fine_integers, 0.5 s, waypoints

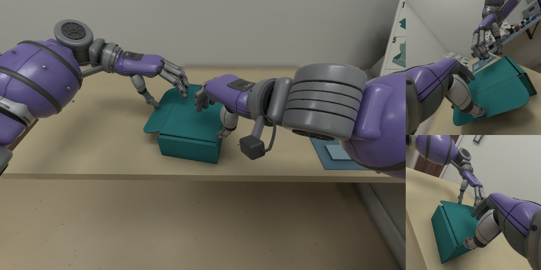R 507 -18 868, 31 21 -93, 76 54 37, 56, tips 15 12 125, 21 82 125, 4 83 125, -13 83 121. L 611 84 846, -1 -46 -89, 4 89 -46, 69, tips 15 -5 125, 21 -89 126, 4 -89 125, -13 -90 122. Base. Head 0 47. Camera 207 0 1143, 68 0 -73, 0 -100 0
50735,-1845,86806,13401,25975,5015,5579,1512,1190,12467,2118,8241,12544,388,8297,12493,-1253,8334,12138,61105,8372,84579,-616,-30450,7479,6923,1537,-468,12474,2137,-8874,12568,358,-8907,12546,-1265,-8977,12171,0,0,0,-26,8214

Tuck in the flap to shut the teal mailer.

52215,-6818,85972,9238,27772,6720,4183,1517,1829,12429,2122,7482,12541,388,7605,12496,-1253,7532,12140,61132,8342,84319,-600,-30433,7501,7209,1482,-257,12459,2130,-8844,12565,364,-8844,12548,-1257,-8937,12169,39,-15,-1,-28,8213
